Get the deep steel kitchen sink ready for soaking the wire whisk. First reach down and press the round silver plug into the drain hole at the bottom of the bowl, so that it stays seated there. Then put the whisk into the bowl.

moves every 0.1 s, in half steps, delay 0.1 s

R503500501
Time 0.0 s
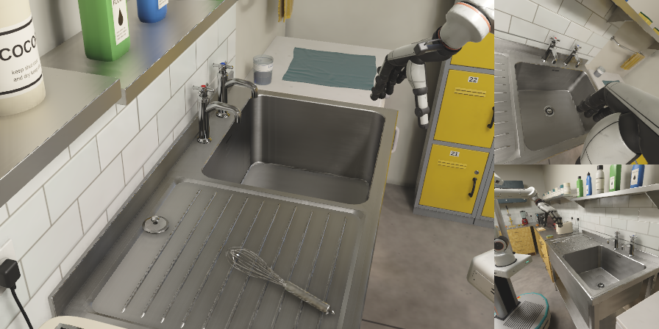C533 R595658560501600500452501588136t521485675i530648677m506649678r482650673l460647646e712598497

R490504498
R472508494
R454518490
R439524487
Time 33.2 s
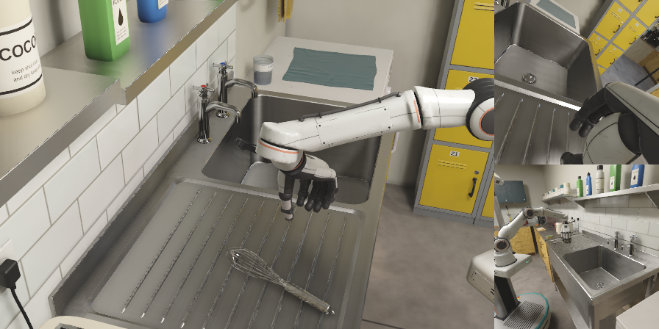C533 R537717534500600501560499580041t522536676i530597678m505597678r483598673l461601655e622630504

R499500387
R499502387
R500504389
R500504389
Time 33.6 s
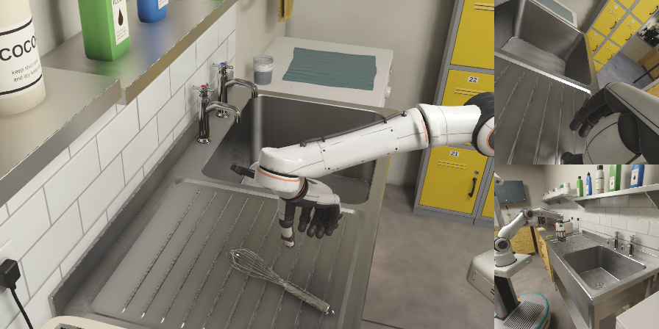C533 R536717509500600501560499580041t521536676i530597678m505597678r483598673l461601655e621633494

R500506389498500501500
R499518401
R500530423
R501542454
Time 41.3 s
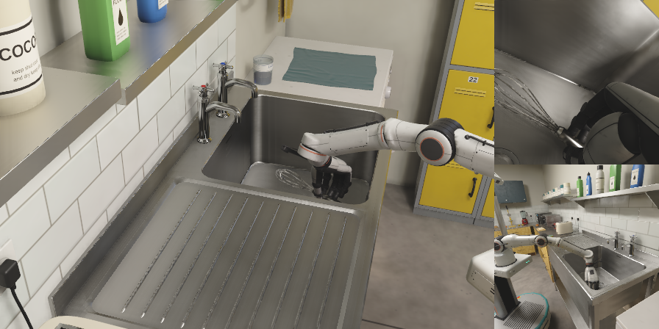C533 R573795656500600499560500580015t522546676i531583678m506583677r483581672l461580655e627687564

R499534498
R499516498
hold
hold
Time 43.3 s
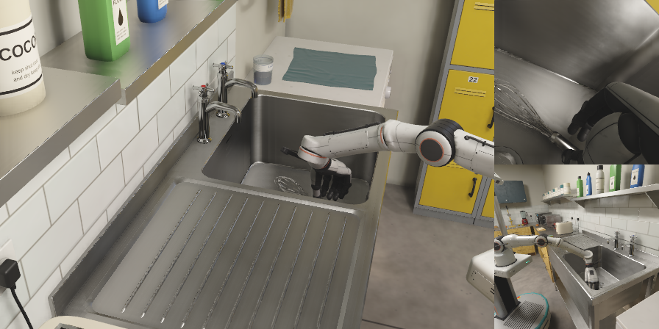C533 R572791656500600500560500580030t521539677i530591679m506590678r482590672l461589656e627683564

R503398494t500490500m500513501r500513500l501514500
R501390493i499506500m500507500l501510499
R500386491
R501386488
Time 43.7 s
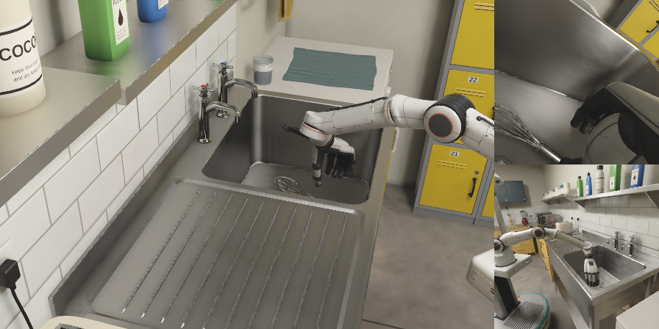C533 R572769655499600500560500580057t521527677i530605678m506606678r482606672l461608655e628665562

R501388488l500501500
R501388488
R501386488
R500388487
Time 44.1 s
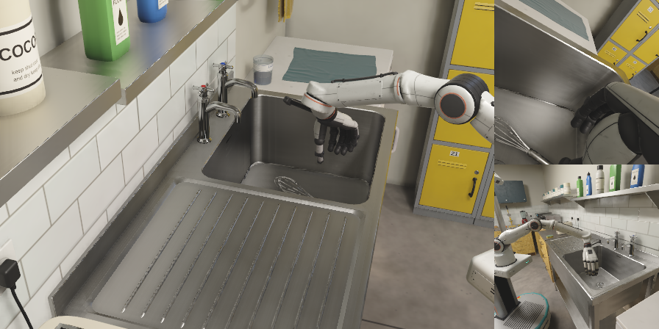C533 R572745652499600500560500580058t521527677i530606678m506606678r482607672l461610655e631650558

R499388485
R499396485
R500410487
R500428491
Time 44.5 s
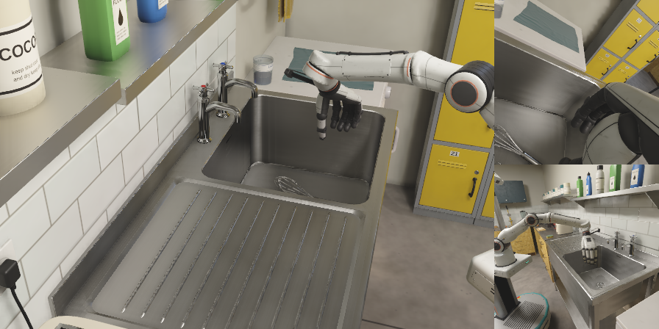C533 R571720649500600500560500580058t521527677i529606678m506606678r482607672l461610655e634639554

R501442493
R503470496
R504488498
hold
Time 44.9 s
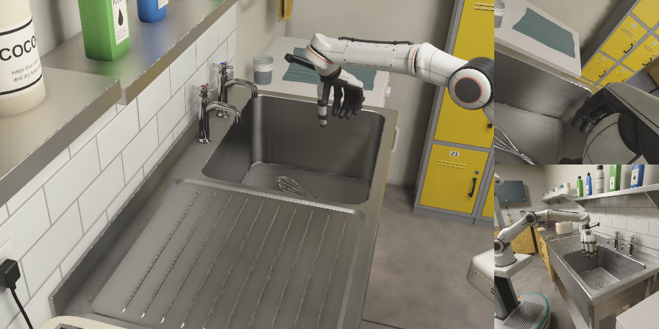C533 R570712648500600500560500580058t521527677i529606678m506606678r482607672l461610655e635638553

hold
hold
hold
hold
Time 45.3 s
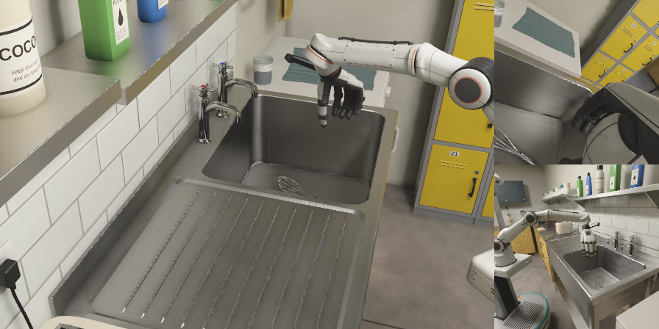C533 R570712648500600500560500580058t521527677i529606678m506606678r482607672l461610655e635638553

R502498499
hold
hold
hold
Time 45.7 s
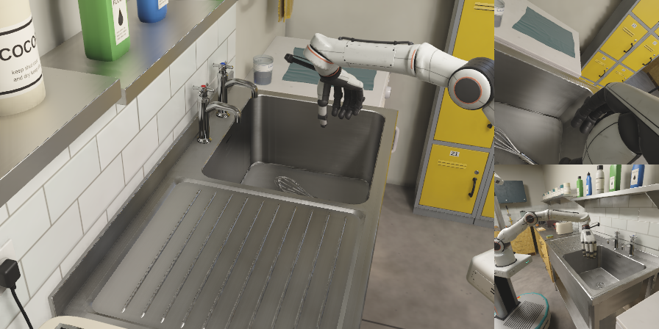C533 R570712648500600500560500580058t521527677i529606678m506606678r482607672l461610655e635638553

done
